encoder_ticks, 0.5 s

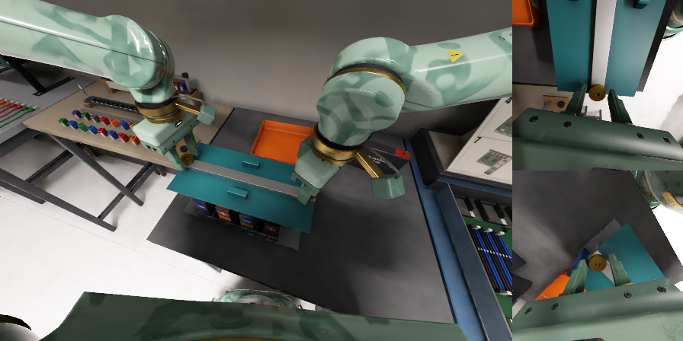R joints 123 31 -102 130 -103 93 -161, 350 -95 150, 0 0 -100, -74 68 0, 40. L joints 141 39 -129 121 136 -79 157, 420 186 150, 0 0 -100, -93 37 0, 39. Torso joints 277. Base. Head 4 53. Camera 165 5 453, 60 4 -80, 7 -100 0
3446,2406,890,3522,882,3111,217,40,3656,2494,579,3427,3590,1145,3834,39,277,0,0,2048,2092,2651

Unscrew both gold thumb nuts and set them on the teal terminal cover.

3403,2411,934,3524,841,3164,912,40,3541,2553,723,3431,3570,1016,3236,39,277,0,0,2048,2093,2651
